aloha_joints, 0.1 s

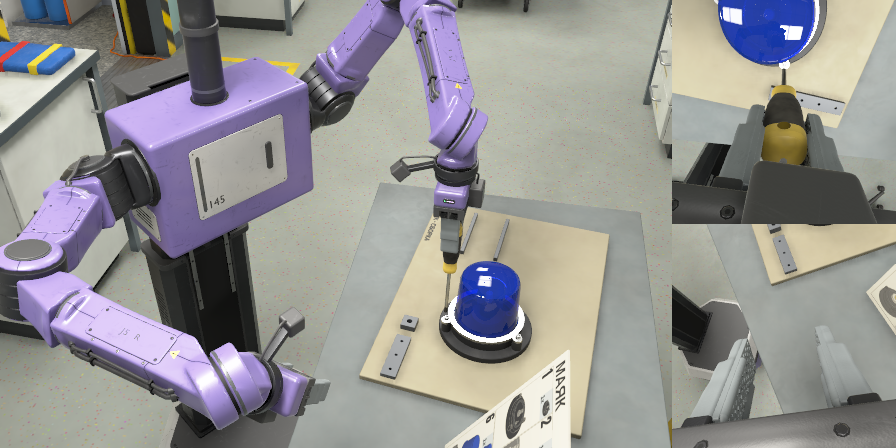R joints 107 45 72 68 114 108 -124, 561 -200 1081, -24 67 -71, 94 34 0, 50. L joints 154 21 29 101 -11 -79 89, 491 173 1091, 2 1 -100, 53 -85 0, 32. Torso joints 752. Base. Camera 1110 -573 1864, -62 50 -61, 64 76 -3
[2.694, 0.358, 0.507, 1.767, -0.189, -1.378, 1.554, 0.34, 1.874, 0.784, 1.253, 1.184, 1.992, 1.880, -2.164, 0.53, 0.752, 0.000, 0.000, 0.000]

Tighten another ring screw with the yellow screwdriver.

[2.690, 0.352, 0.501, 1.774, -0.208, -1.357, 1.553, 0.00, 1.873, 0.783, 1.253, 1.184, 1.992, 1.880, -2.164, 0.53, 0.752, 0.000, 0.000, 0.000]
